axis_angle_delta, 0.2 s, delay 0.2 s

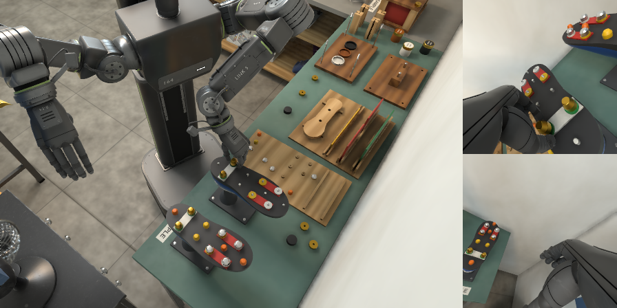R 433 -369 476, 0 0 -100, 100 0 0, 81, tips 13 -10 103, 18 89 104, 3 90 105, -11 90 102, -24 88 86. L 460 -27 200, -1 0 -100, -95 -31 1, 14, tips 13 -21 105, 13 -58 105, 6 -37 60, -8 -34 53, -19 -34 48. Base. Camera 891 -315 1015, -47 30 -83, 52 85 2

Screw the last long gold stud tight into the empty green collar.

right position: 0.0 0.0 0.0; rotation: 0.94 0.13 0.30 0.1
left position: 0.0 0.0 0.1; rotation: 0.02 -0.02 1.00 34.2; gripper: 0.0; thumb: 0.0 -0.8 -0.1; index: 0.1 1.0 -0.1; middle: 0.0 0.0 0.2; ring: 0.0 0.0 0.3; little: 0.1 0.1 0.3
base: 0.0 0.0 0.0
